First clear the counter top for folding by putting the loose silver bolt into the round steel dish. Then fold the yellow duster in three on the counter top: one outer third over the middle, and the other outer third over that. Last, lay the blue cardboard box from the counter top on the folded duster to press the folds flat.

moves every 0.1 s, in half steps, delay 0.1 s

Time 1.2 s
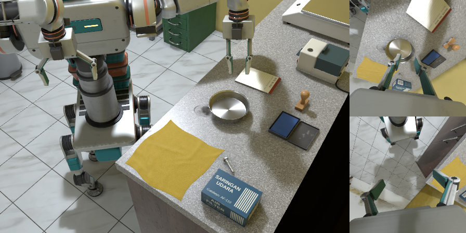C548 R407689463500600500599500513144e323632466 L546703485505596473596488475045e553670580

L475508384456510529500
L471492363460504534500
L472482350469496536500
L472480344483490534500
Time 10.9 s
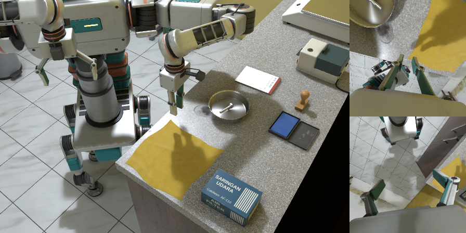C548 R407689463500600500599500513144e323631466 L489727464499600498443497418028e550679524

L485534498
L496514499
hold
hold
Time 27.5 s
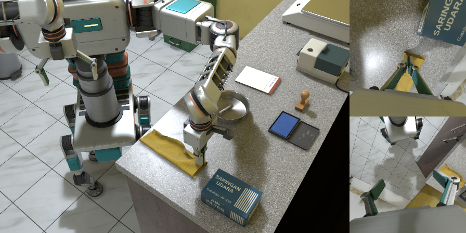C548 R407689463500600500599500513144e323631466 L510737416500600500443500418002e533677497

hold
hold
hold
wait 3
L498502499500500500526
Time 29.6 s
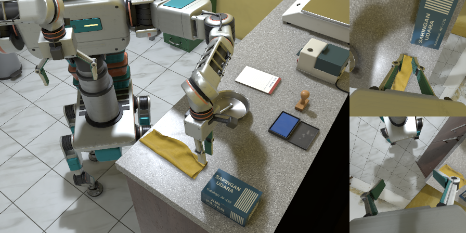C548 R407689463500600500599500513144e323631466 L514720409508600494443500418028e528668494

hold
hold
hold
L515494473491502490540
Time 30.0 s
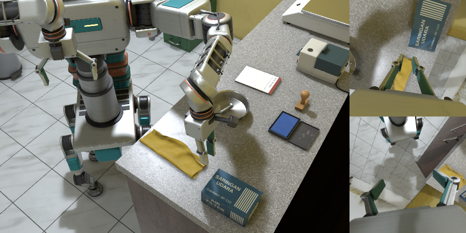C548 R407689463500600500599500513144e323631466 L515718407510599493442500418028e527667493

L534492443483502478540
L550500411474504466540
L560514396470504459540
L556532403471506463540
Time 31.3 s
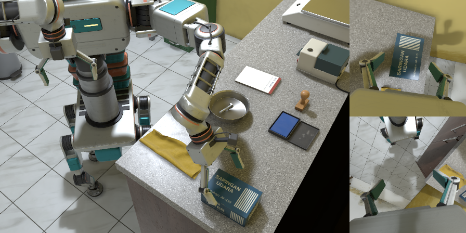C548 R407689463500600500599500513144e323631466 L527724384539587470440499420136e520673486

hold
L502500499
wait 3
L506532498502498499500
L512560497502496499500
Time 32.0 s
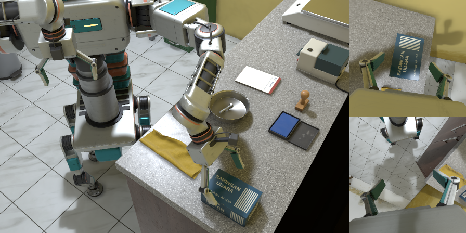C548 R407689463500600500599500513144e323631466 L528724384538587470440499420136e520673486

L513574494502496499500
L513562494
L507536496
hold
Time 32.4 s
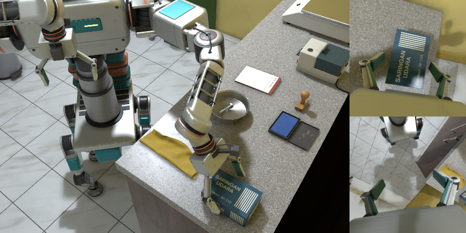C548 R407689463500600500599500513144e323631466 L530735383539588472441500419136e520678485

hold
hold
L500502500
hold
L500500500500500500460
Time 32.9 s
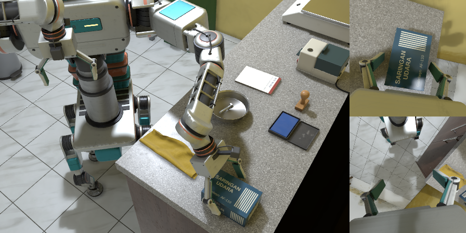C548 R407689463500600500599500513144e323631466 L530736383539587472441500419136e520679485

L500500500
hold
hold
hold
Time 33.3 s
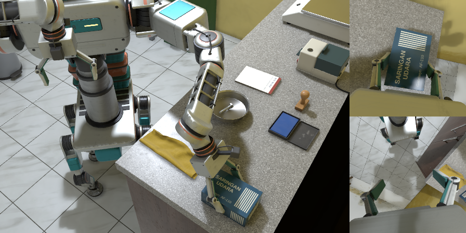C548 R407689463500600500599500513144e323631466 L530736383539587472441500419099e520679485

hold
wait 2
L495478505
L487454514
L468430532
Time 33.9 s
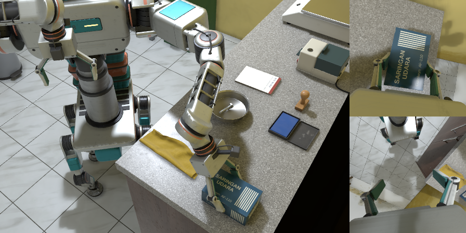C548 R407689463500600500599500513144e323631466 L530735384539588472441500419099e520679485

L447422555
L430434574500502500500
L420448585500504500500
L414468593
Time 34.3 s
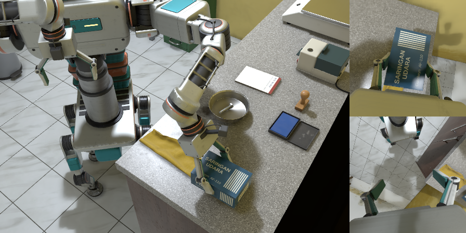C548 R407689463500600500599500513144e323631466 L521723393539587471440500420099e525671490

L411480596502504501500
L409494597502504501500
L409504597502506501500
L411518596502506501500
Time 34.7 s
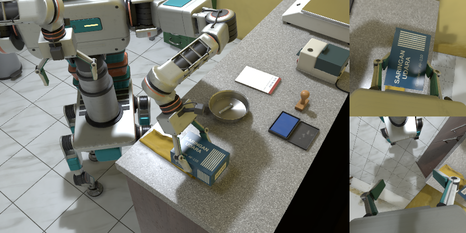C548 R407689463500600500599500513144e323631466 L505719409538587469438499422099e530666496

L414528591
L424540582502502501500
L434550569502502501500
L452554549
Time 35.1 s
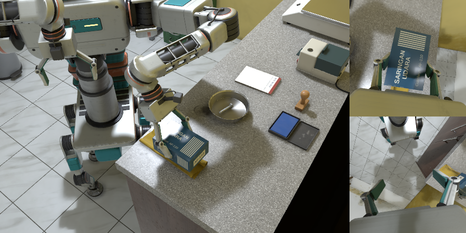C548 R407689463500600500599500513144e323631466 L491725424537587468436500423099e532666498

L468552534
L483544519
L490534509
hold
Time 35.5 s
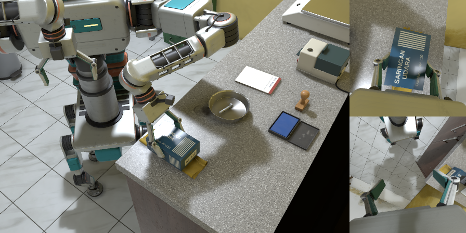C548 R407689463500600500599500513144e323631466 L486733430537588469436500424099e532670497

L498508501
hold
hold
hold
hold
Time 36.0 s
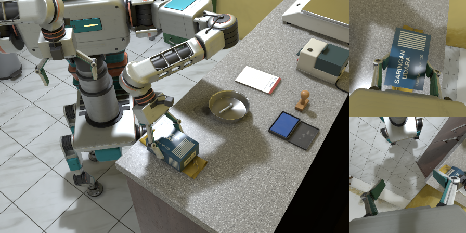C548 R407689463500600500599500513144e323631466 L485735430537587469436500424099e532671497

hold
L500502500502500499527
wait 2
L502502499500500500500
hold
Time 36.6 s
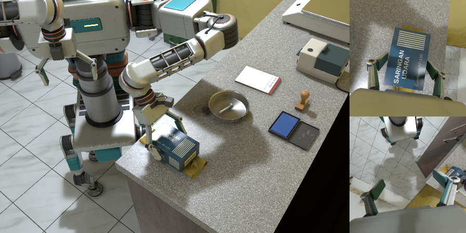C548 R407689463500600500599500513144e323631466 L485735430537588469436500424126e532671497

hold
L500486500
L498464501
L497436505
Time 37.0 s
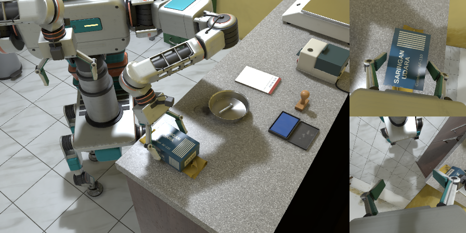C548 R407689463500600500599500513144e323631466 L486734430537588469435500424126e532671497

L498412513
L496400522
L495396533
L492402546
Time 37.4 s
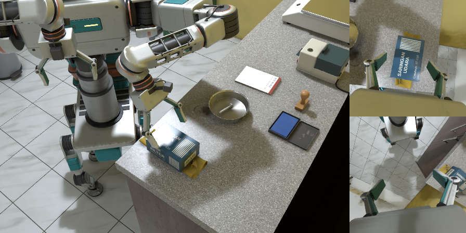C548 R407689463500600500599500513144e323631466 L485719433537587469435500424126e532664499

L492408559
L491422565
L491440563
L493462548
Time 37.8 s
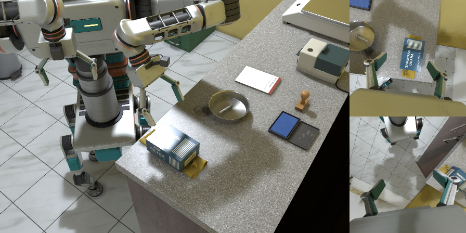C548 R407689463500600500599500513144e323631466 L484704443537587468435499424126e533654504

L496482528
hold
hold
hold
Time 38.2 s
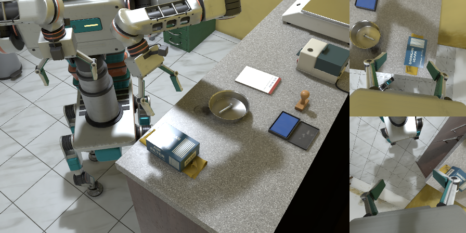C548 R407689463500600500599500513144e323631466 L483700447537587469435500424126e533651507

L513504473509500508460
L528510446516500518460
L546520414525498528460
L556526397529498535460
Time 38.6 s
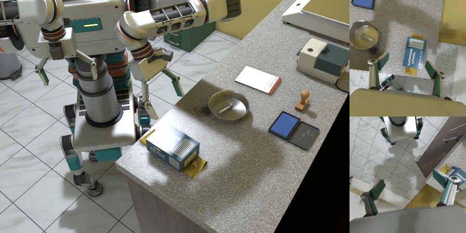C548 R407689463500600500599500513144e323631466 L486701442531591474436501423103e534653507

L558530388529500537460
L558534388530500539460
L552540398527500536460
L547546408526500532460
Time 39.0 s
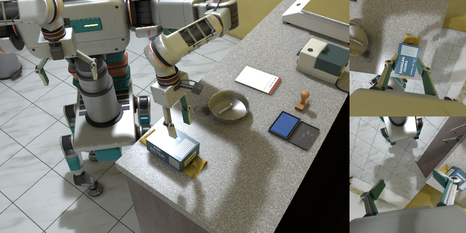C548 R407689463500600500599500513144e323631466 L495706423510599493436501423044e531659501

L539554418523500529460
L531576427520500526500
L522594440514500521500
L510600464508500512500
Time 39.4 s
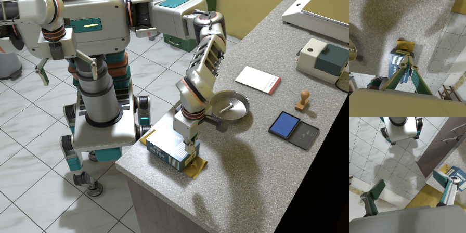C548 R407689463500600500599500513144e323631466 L502717409492599508436501423000e520663488

L500584485
L496552499
hold
L498508501
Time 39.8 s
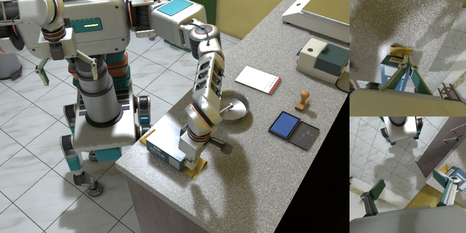C548 R407689463500600500599500513144e323631466 L502730406488599510436500423000e516672483

L498502501500500500500
L500500500
hold
L500500500
L495514497496500495500
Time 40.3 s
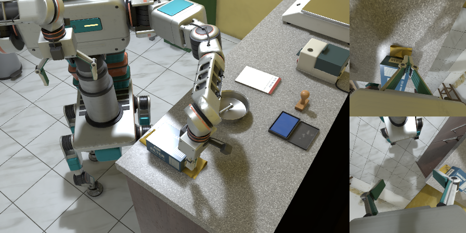C548 R407689463500600500599500513144e323631466 L502730407488599510436500423000e517672484

L488532493491500490500
L486542494491500490500
L489542499
L503532512
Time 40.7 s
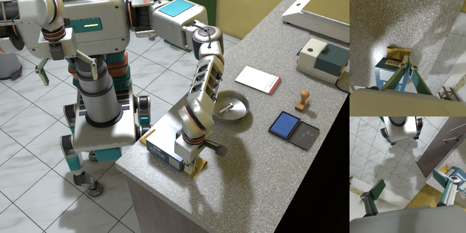C548 R407689463500600500599500513144e323631466 L500735406493600506436500423000e519674484

L517520524
L533510534
L541506540
L546502543
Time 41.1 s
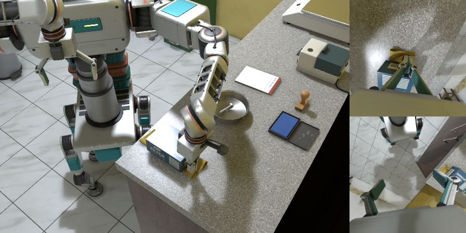C548 R407689463500600500599500513144e323631466 L504739410493600506436500423000e524677488

L549500542
L546500537
L540500530
L530494525
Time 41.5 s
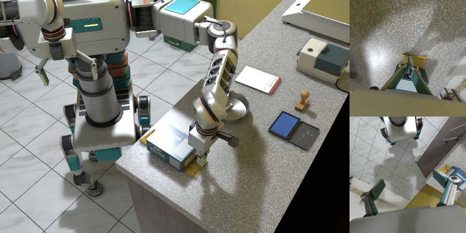C548 R407689463500600500599500513144e323631466 L512739417493600505436500423000e531677495

L526486520
L518462512
L511436501
L503436497
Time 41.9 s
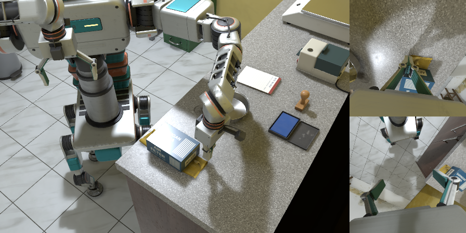C548 R407689463500600500599500513144e323631466 L516735420493600506436500423000e535676499

L499460496
hold
L502498499
hold
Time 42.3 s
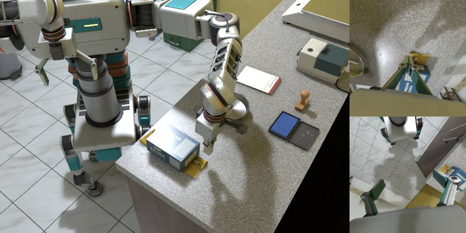C548 R407689463500600500599500513144e323631466 L516728419493600506436500423000e533671498

hold
L492478502499500498540
L485456504499500498540
L460440513497500497540
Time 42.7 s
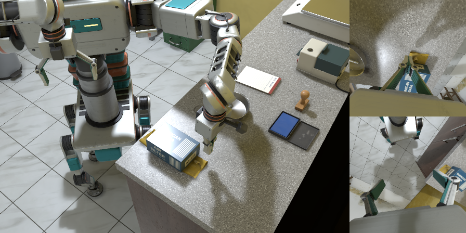C548 R407689463500600500599500513144e323631466 L516727419494600506436500423000e533671498

L438438522496500495540
L417454530495498495540e504488507
L407472533495498495540
L404498534496498495540
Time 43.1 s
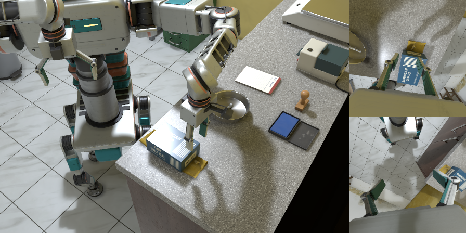C548 R407689463500600500599500513144e323631466 L505717423496600503436500423071e533666500

L405516533496500495540
L425534528496500495537
L449542519
L474534510
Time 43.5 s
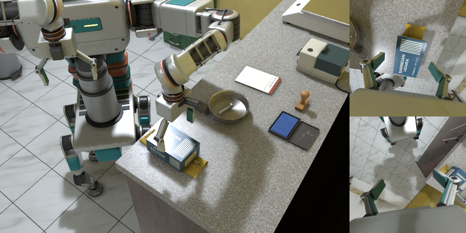C548 R407689463500600500599500513144e323631466 L490720428500600500437500423136e534668499

hold
hold
hold
hold
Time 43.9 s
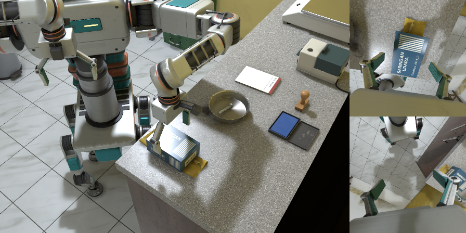C548 R407689463500600500599500513144e323631466 L487723429500600500437500423136e534671499

hold
hold
L501532502
L502562501
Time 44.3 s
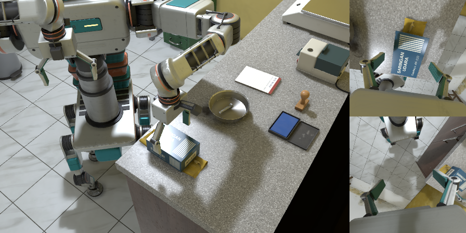C548 R407689463500600500599500513144e323631466 L488723429500600500437500423136e534671499

L502576501
L502564499
L500538500
hold
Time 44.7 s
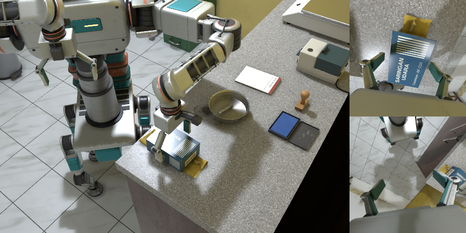C548 R407689463500600500599500513144e323631466 L488735429500600500437500423136e535677499

L500506500
hold
hold
hold
L500500500500500500461
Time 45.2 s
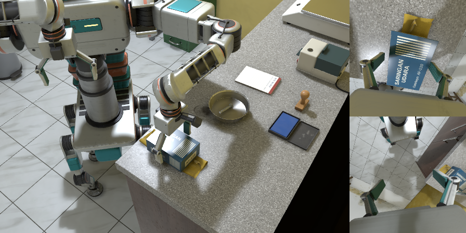C548 R407689463500600500599500513144e323631466 L488736429500600500437500423136e535678499

hold
hold
hold
hold
